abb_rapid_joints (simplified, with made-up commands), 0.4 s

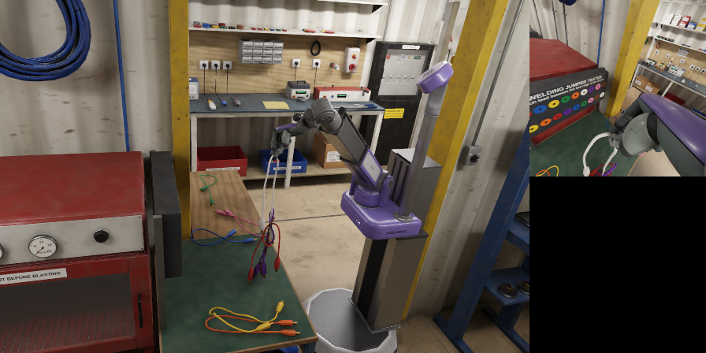R joints -35 128 271 -43 -107 89, 668 278 604, 37 16 -91, 39 -92 0, 0, tips 13 38 123, 21 51 120, 6 51 124, -8 29 64, -17 31 56. Torso joints 703. Base. Camera 1098 1494 1157, -28 -85 -45, -96 28 8
MoveAbsJ [-35.1,127.7,271.0,-43.5,-107.3,89.3], v10, fine, tool0;
g_MoveTo 0.0;
Set_thumb [13.3,38.4,123.2];
Set_index [21.2,50.9,119.8];
Set_middle [5.9,50.8,124.5];
Set_ring [-7.7,29.0,64.4];
Set_little [-16.6,30.9,56.3];
Set_torso [703.0];
Set_base [0.0,0.0,0.0];

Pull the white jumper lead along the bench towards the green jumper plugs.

MoveAbsJ [-34.0,122.5,231.6,-42.1,-102.9,92.2], v400, fine, tool0;
Set_thumb [19.8,74.9,102.2];
Set_index [19.2,35.4,112.8];
Set_middle [3.8,30.3,112.0];
Set_ring [-8.0,29.3,63.0];
Set_little [-16.3,30.9,57.3];
